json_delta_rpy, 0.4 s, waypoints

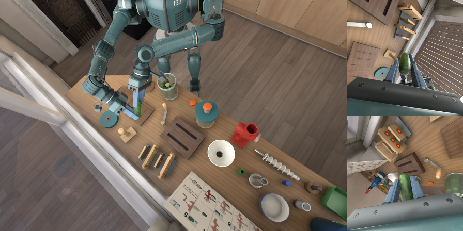R 674 -110 243, 28 57 -77, -74 -39 -55, 29. L 633 -86 288, 62 -28 -73, 71 -19 68, 33. Base. Camera 906 170 885, -33 -15 -93, -7 99 -14

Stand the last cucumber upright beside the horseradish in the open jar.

{"right": {"position": {"x": -0.1, "y": 0.0, "z": 0.2}, "grip": 0.23}, "left": {"position": {"x": -0.2, "y": 0.0, "z": 0.3}, "rotation": {"roll": -0.1, "pitch": 0.0, "yaw": -0.1}, "grip": 0.23}, "base": {"forward": 0.2, "left": 0.0, "turn_left": 0.0}}
